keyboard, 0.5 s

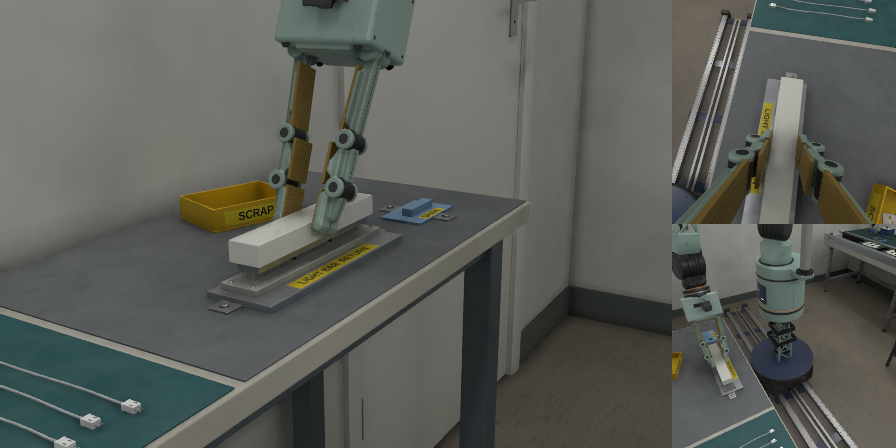R -33 242 857, -20 92 -33, -84 0 54, 35. Camera 1107, 0 29 96, 100 2 0

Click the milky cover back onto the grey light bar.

> f23 x6
